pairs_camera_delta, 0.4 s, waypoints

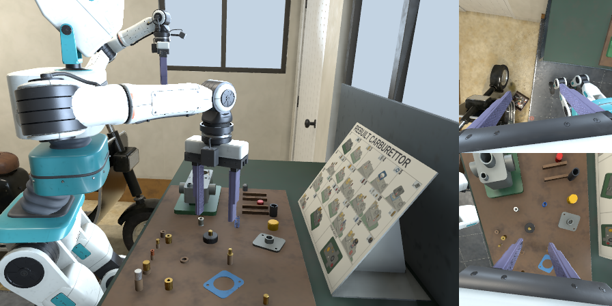R -31 132 746, -2 95 30, 93 13 -34, 68. L -282 -302 1424, -2 96 29, 22 29 -93, 128. Base. Camera 455, 2 -96 -29

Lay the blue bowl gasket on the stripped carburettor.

R: position x=+21 y=+81 z=-100 rotation rx=-0.7 ry=+17.8 rz=+5.7 | L: position x=+0 y=+0 z=+0 | base forward=+0 left=+0 turn_left=+0.0
